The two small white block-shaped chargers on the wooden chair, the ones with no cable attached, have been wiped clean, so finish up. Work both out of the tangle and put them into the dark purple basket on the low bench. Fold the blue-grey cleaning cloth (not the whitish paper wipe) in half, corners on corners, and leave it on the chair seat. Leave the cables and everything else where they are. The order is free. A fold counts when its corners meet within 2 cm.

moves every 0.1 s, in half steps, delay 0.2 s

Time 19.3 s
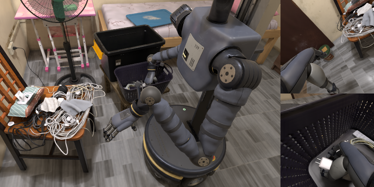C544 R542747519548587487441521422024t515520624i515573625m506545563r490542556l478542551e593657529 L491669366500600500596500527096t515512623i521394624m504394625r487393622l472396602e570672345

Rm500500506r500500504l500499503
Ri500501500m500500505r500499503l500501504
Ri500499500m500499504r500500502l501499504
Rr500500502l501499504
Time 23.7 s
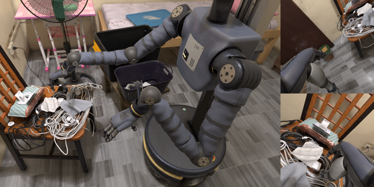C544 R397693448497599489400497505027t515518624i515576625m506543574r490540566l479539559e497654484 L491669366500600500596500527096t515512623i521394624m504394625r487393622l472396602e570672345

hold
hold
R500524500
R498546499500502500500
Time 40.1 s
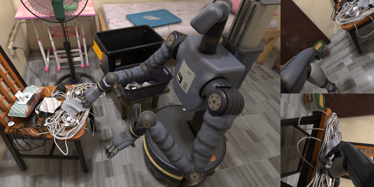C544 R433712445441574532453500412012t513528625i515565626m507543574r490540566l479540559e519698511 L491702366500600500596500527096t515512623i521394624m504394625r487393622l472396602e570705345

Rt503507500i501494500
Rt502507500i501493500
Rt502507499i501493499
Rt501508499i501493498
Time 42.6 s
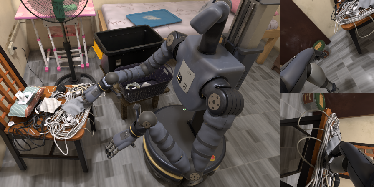C544 R433711445441574532453500412000t514539625i517553626m507545563r490542556l478542551e519698511 L491702366500600500596500527096t515512623i521394624m504394625r487393622l472396602e570705345

R495464490508500497500
R494464489508500495500
R494466489509500493500
R495474492508500495500
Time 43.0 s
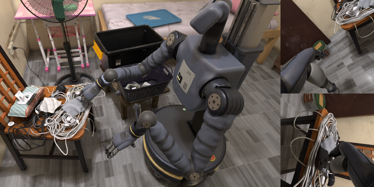C544 R432704444443574535452505412000t514539625i517553626m507545563r490543556l478542551e514696508 L491702366500600500596500527096t515512623i521394624m504394625r487393622l472396602e570705345

R500486496
hold
hold
hold
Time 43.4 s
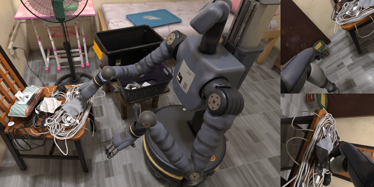C544 R432700443445574539452510413000t514539625i517553626m507545563r490543556l478542551e509694504 L491702366500600500596500527096t515512623i521394624m504394625r487393622l472396602e570705345

hold
hold
hold
R494494498508498497500
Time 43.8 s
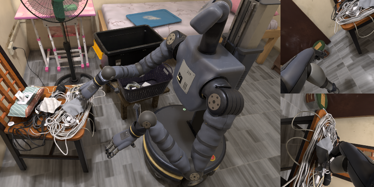C544 R432700443445574539452510413000t514539625i517553626m507545563r490543556l478542551e509694504 L491702366500600500596500527096t515512623i521394624m504394625r487393622l472396602e570705345

R490486494517498494500
R485480490525498490500
R481476488533498487500
R479476483535496486500
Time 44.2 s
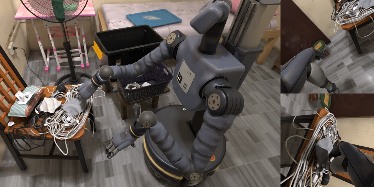C544 R430698442447572544454519413000t514539625i517553626m507545563r490543556l478542551e506692502 L491702366500600500596500527096t515512623i521394624m504394625r487393622l472396602e570705345

R479482481535498486500
R479492477534500485500
R478500472534500483500
R478502472534500485500
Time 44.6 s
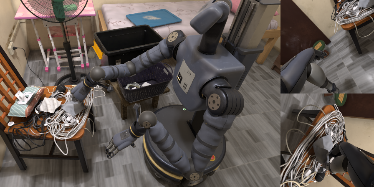C544 R426694439453564561458546421000t514539625i517553626m507545563r490543556l478542551e495683491 L491702366500600500596500527096t515512623i521394624m504394625r487393622l472396602e570705345

R480502475531500486500
R486502480523502490500
R491502486517500494500
R496502494508500497500
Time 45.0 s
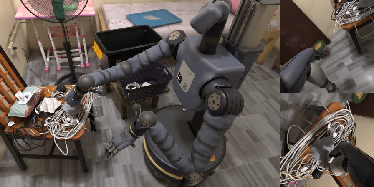C544 R422694434460552576465568435000t514539625i517553626m507545563r490543556l478542551e488674477 L491702366500600500596500527096t515512623i521394624m504394625r487393622l472396602e570705345

hold
R500500500500500500500
hold
hold
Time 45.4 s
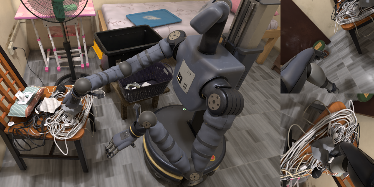C544 R421694433462548579466572439000t514539625i517553626m507545563r490543556l478542551e487671472 L491702366500600500596500527096t515512623i521394624m504394625r487393622l472396602e570705345

hold
hold
R491506490506498496500
R483514478511498494500
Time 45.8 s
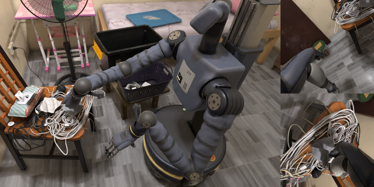C544 R421694433462548579466572440000t514539625i517553626m507545563r490543556l478542551e487671472 L491702366500600500596500527096t515512623i521394624m504394625r487393622l472396602e570705345

R476518467514498491500
R476520467517498489500
R480518473514498492500
R486518482508498495500
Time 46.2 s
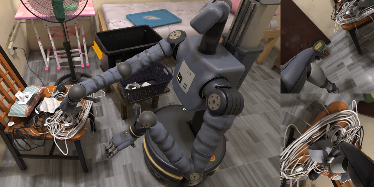C544 R417697428464543583471579446000t514540625i517553626m507545563r490543556l478542551e486667464 L491702366500600500596500527096t515512623i521394624m504394625r487393622l472396602e570705345

R491518490e500482478
R496518494e498490495
R498512499
hold
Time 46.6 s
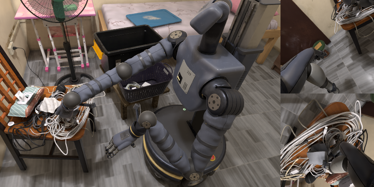C544 R414701425465539585474583451000t514540625i517553626m507545563r490543556l478542551e487660454 L491702366500600500596500527096t515512623i521394624m504394625r487393622l472396602e570705345

hold
hold
hold
hold
hold
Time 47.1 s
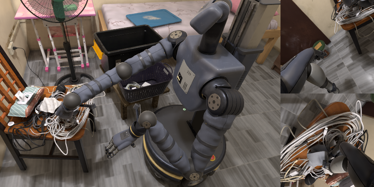C544 R414702425464540584474583450000t514540625i517553626m507545563r490543556l478542551e487660454 L491702366500600500596500527096t515512623i521394624m504394625r487393622l472396602e570705345

Rt501510497i501490497m500500501r500500501
Rt501503498i500498499m500499505r500498503l500500502
Rt501495499i499506499m500499509r500498506l501497505
Rt501492499i499509499m499501507l501497507
Rt501491499i499510499m499500506
Rt500495500i499506500m500500502r500500502l500500504
Rm500500501r500500502l500500502
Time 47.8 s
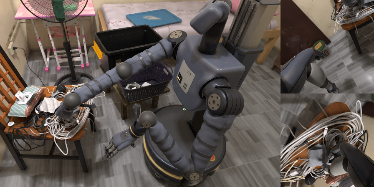C544 R414702425464540584474583450003t515534624i516559625m506545571r490541562l479539557e487660454 L491702366500600500596500527096t515512623i521394624m504394625r487393622l472396602e570705345

Ri500500501m500499501r500500502
Rr500500502
Rr500500502
R497496497497500501500
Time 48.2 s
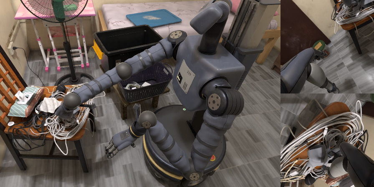C544 R414702425464540584474583450008t515531624i515563626m506544574r490541564l479539559e487660454 L491702366500600500596500527096t515512623i521394624m504394625r487393622l472396602e570705345

R492490488492500505500
R488484482486500508500e492488510
R486480482484500509500e489484517
R488474487479500511500e482490530
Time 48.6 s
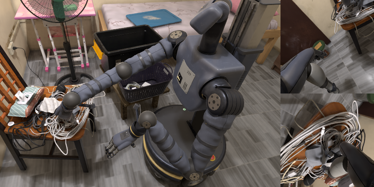C544 R413701423463542583472580447007t515531624i516562626m506543574r490541566l479539560e487659454 L491702366500600500596500527096t515512623i521394624m504394625r487393622l472396602e570705345

R493466491476500512500e486500548
R500462500472500513500e485512561
R505462508470504512500
R515468523470508510500
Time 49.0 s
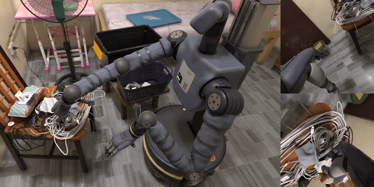C544 R411695420459552575466568435007t515531624i516562626m506543574r490541566l479539560e483657460 L491702366500600500596500527096t515512623i521394624m504394625r487393622l472396602e570705345

R529474537472514506500
R537482549471518504500
R537484553471518502500
R539484554471518502500
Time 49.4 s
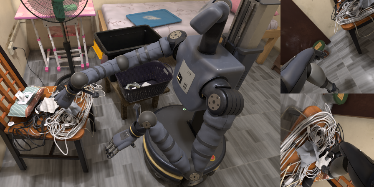C544 R415689426460565565457549424007t515531624i516562626m506543574r490541566l479539560e482663475 L491702366500600500596500527096t515512623i521394624m504394625r487393622l472396602e570705345

R540484552471520502500
R539486549471520502500
R535486548472518500500
R529488541478514500500
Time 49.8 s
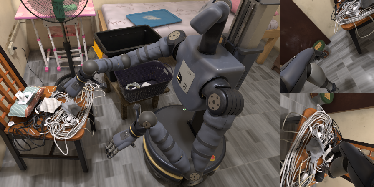C544 R424686436466578553445530422007t515531624i516562626m506543574r490541566l479539560e486671491 L491702366500600500596500527096t515512623i521394624m504394625r487393622l472396602e570705345

R523492530485510501500
R513496516491506501500
R506498507
hold
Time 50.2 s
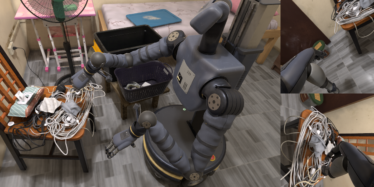C544 R430684444470585544438518423007t515531624i516562626m506543574r490541566l479539560e491676502 L491702366500600500596500527096t515512623i521394624m504394625r487393622l472396602e570705345

hold
hold
R494502498496508500500t500493500i499507500
R491504495493516502500
R490506492490524503500
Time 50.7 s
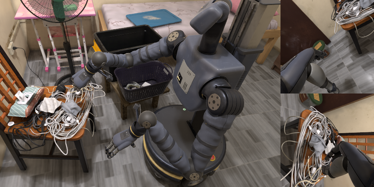C544 R431684444470585543438517424007t515531624i516562626m506543574r490541566l479539560e491676503 L491702366500600500596500527096t515512623i521394624m504394625r487393622l472396602e570705345

R488508491488530504500
R488508493485534505500
R487508491485536505500
R487508491487536506500
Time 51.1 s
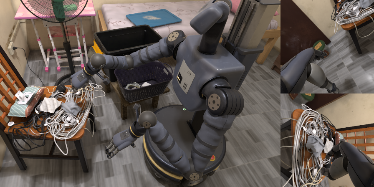C544 R429685443476588542425511434017t515524624i515569626m506543574r490541566l479539560e492678499 L491702366500600500596500527096t515512623i521394624m504394625r487393622l472396602e570705345

R487510491487534506500
R487508491485534505500
R487508491485534505500
R488508491487534506500
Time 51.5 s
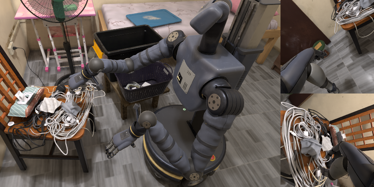C544 R426687441483591537410502456017t515524624i515569626m506543574r490541566l479539560e492680494 L491702366500600500596500527096t515512623i521394624m504394625r487393622l472396602e570705345

R488510493487534506500
R486510492485534505500
R487508491485536505500
R488508491487536506500
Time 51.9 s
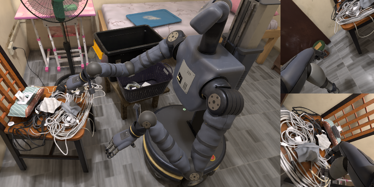C544 R423689439489594531402495480017t515524624i515569626m506543574r490541566l479539560e493682487 L491702366500600500596500527096t515512623i521394624m504394625r487393622l472396602e570705345

R488508491487534506500
R488508493485534505500
R486508492485534505500e497494473
R488508491488534504500
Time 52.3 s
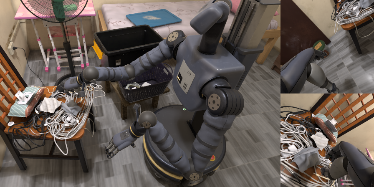C544 R421691436492597523401490508017t515524624i515569626m506543574r490541566l479539560e494682480 L491702366500600500596500527096t515512623i521394624m504394625r487393622l472396602e570705345

R488508493488534504500
R488510491485534505500
R488510491485534505500
R490512494488530504500
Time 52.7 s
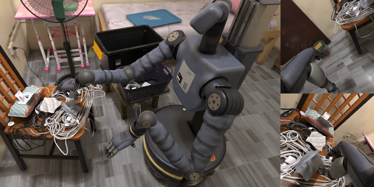C544 R418693435494599514407490534017t515524624i515569626m506543574r490541566l479539560e493681474 L491702366500600500596500527096t515512623i521394624m504394625r487393622l472396602e570705345

R490514494490524503500
R492524493493516502500
R495532492
R493532491498502499500
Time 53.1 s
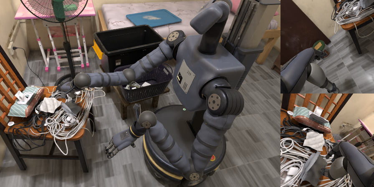C544 R415696433494600506417492555017t515524624i515569626m506543574r490541566l479539560e494680468 L491702366500600500596500527096t515512623i521394624m504394625r487393622l472396602e570705345

R492526488
R489514483
R486506480501500503500
R486502480
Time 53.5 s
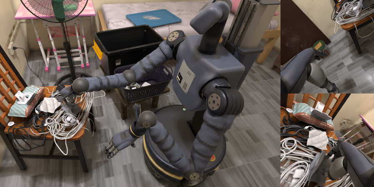C544 R414702430494600504419493558017t515524624i515569626m506543574r490541566l479539560e495680466 L491702366500600500596500527096t515512623i521394624m504394625r487393622l472396602e570705345

R488504482500500500500
R488508487495500492500e485476494
R491512490489500485500e480472503
R490512494487500484500e483472500
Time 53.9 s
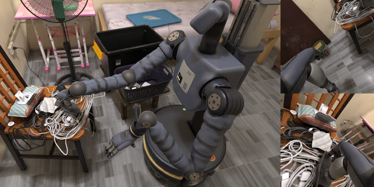C544 R411704426493600505419492558017t515524624i515569626m506543574r490541566l479539560e494677462 L491702366500600500596500527096t515512623i521394624m504394625r487393622l472396602e570705345

R490506494489498485500
R493476495496498494500
R499450497502500505500
R505442508505496508500
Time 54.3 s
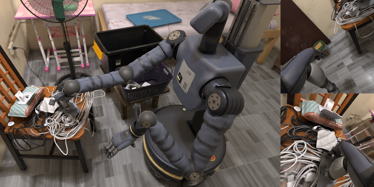C544 R409706424505600496419506558017t515524624i515569626m506543574r490541566l479539560e490671461 L491702366500600500596500527096t515512623i521394624m504394625r487393622l472396602e570704345

R510448525506490507500
R520460555503482503500
R527468579501472503500
R531472593500468500500
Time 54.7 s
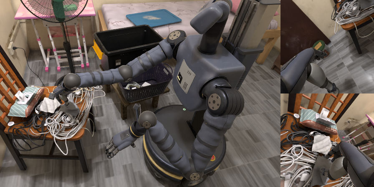C544 R410695426501600499416501555017t515524624i515569626m506543574r490541566l479539560e489671464 L491702366500600500596500527096t515512623i521394624m504394625r487393622l472396602e570704345

R531474591501470498500
R524480571500476500500
R517486550500482500500
R508492524
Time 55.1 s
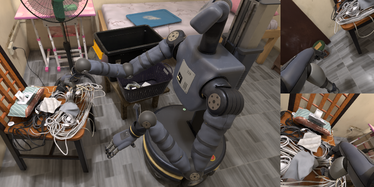C544 R416688444500600500407500536017t515524624i515569626m506543574r490541566l479539560e492680483 L491702366500600500596500527096t515512623i521394624m504394625r487393622l472396602e570704345

R503498508
hold
hold
R486508482502500507500t500497500i500503499e495496496
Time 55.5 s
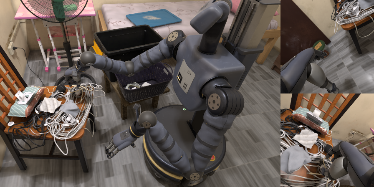C544 R418687451499600500404499528017t515524624i515569626m506543574r490541566l479539560e493681490 L491702366500600500596500527096t515512623i521394624m504394625r487393622l472396602e570704345

R468516460505500515500t500489500i500511499
R454524442508502524500i500511500
R444528427509504531500
R440530423510504534500
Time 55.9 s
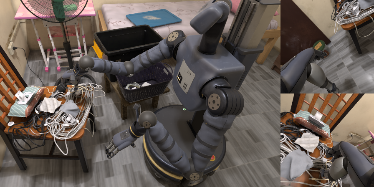C544 R413689446492600503404492528027t515518624i515576625m506543574r490541566l479539560e492681488 L491702366500600500596500527096t515512623i521394624m504394625r487393622l472396602e570705345

R443532426510502534500
R458532443507502526500
R473528464504502519500
R486530482
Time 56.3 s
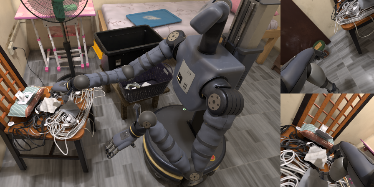C544 R400695431470595511410468529034t515513624i515580626m506543574r490541566l479539560e492679476 L491702366500600500596500527096t515512623i521394624m504394625r487393622l472396602e570705345

R495532492
R499534497
R500532500
R496522505
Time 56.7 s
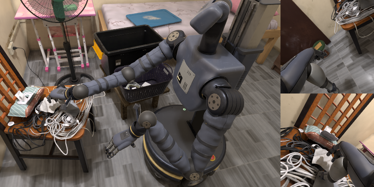C544 R397702427465593512412463530034t515513624i515580626m506543574r490541566l479539560e492679471 L491702366500600500596500527096t515512623i521394624m504394625r487393622l472396602e570705345

R492510510
R488504515
R488500515
R491490512
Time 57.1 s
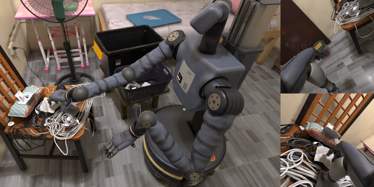C544 R396706428465593511412463529033t515513624i515580626m506543574r490541566l479539560e493680472 L491702366500600500596500527096t515512623i521394624m504394625r487393622l472396602e570705345

R495478509t501500500
R497462507
R503454508
R514454514498498495500e491492522
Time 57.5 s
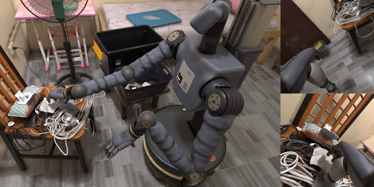C544 R394703431465593512412463529034t515513624i515580626m506543574r490541566l479539560e492679473 L491702366500600500596500527096t515512623i521394624m504394625r487393622l472396602e570705345

R527460525496498488500t499500500
R547466544493498478500
R565470559491498469500
R571472566490496464500
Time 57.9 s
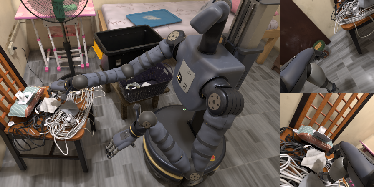C544 R399693435470595509410469529034t515513624i515580626m506543574r490541566l479539560e491678477 L491702366500600500596500527096t515512623i521394624m504394625r487393622l472396602e570704345

R568474563490496466500
R554480549493498474500
R538486536495498481500
R519494518498500489500
